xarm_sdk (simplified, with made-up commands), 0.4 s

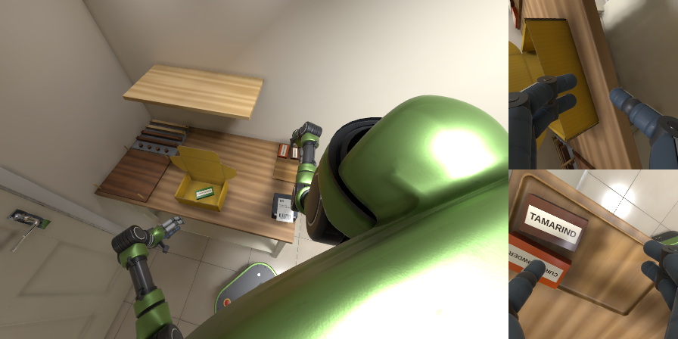R 469 -641 92, -6 -3 -100, -96 26 5, 100, tips 0 -59 145, 12 58 146, -12 58 146. L 504 74 71, 18 -77 -61, -2 62 -79, 33, tips 0 26 146, 12 -25 147, -12 -25 147. Base. Head -37 56. Camera 90 -45 919, 44 -34 -83, -61 -79 0
right.set_servo_cartesian([469.4, -640.6, 92.1, 177.2, -2.7, -104.9])
right.set_gripper_position(673)
right.move_thumb(0.0, -59.1, 145.2)
right.move_index(11.5, 58.0, 146.3)
right.move_middle(-11.5, 57.7, 146.4)
left.set_servo_cartesian([503.5, 74.0, 71.4, -128.0, 5.4, -170.9])
left.set_gripper_position(224)
left.move_thumb(0.0, 25.7, 145.6)
left.move_index(11.5, -24.7, 146.8)
left.move_middle(-11.5, -24.6, 146.8)
base.move(0.0, 0.0, 0.0)
head.move(-37.4, 56.3)

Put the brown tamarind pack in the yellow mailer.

right.set_servo_cartesian([469.2, -687.0, 77.6, 180.0, 6.1, -123.0])
right.set_gripper_position(678)
right.move_thumb(0.0, -59.0, 145.2)
right.move_index(11.5, 57.7, 146.2)
right.move_middle(-11.5, 58.0, 146.4)
left.set_servo_cartesian([503.5, 74.1, 71.4, -127.9, 5.4, -170.9])
left.set_gripper_position(223)
left.move_thumb(0.0, 25.8, 145.5)
left.move_index(11.5, -24.5, 147.1)
left.move_middle(-11.5, -24.7, 146.8)
